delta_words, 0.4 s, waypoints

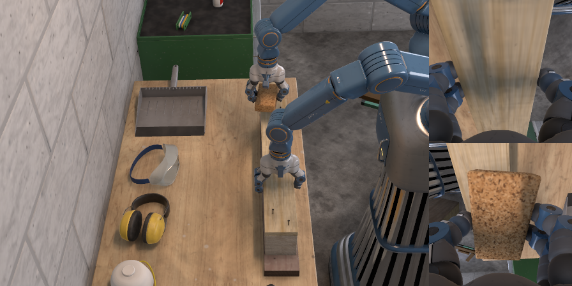R 101 1217 1524, -1 100 -5, -98 0 17, 57, tips 0 -40 116, 15 40 118, -15 40 117. L 117 1293 1213, 0 100 0, 100 0 -3, 83, tips 0 52 116, 16 -54 117, -15 -54 117. Camera 1426, -4 68 73, 100 5 0

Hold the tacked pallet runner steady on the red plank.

R right 20 down 17 near 75 ccw 7 close 15t500508498i500493499m500494499 L right 1 close 14t500493500i500507501m500507500
